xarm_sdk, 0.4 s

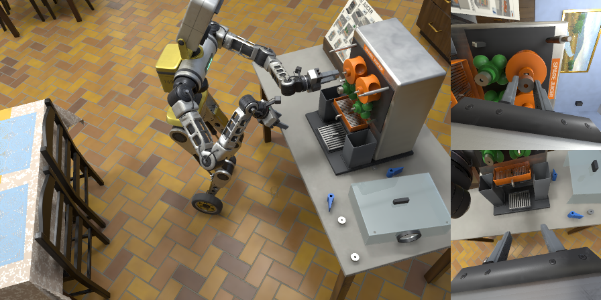R 480 -214 336, 54 36 -76, 56 -83 0, 60. L 663 34 385, 88 48 0, 12 -22 97, 31. Base. Camera 668 -1230 1538, -25 55 -80, 96 26 -12
right.set_servo_cartesian([480.3, -213.9, 336.4, 180.0, -40.2, 34.1])
right.set_gripper_position(465)
left.set_servo_cartesian([663.5, 34.3, 385.4, 90.2, -14.7, 118.6])
left.set_gripper_position(237)
base.move(0.0, 0.0, 0.0)

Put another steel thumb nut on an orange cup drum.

right.set_servo_cartesian([480.2, -213.9, 336.6, 180.0, -40.2, 34.1])
left.set_servo_cartesian([667.7, 35.2, 386.1, 90.2, -14.8, 118.6])
left.set_gripper_position(0)
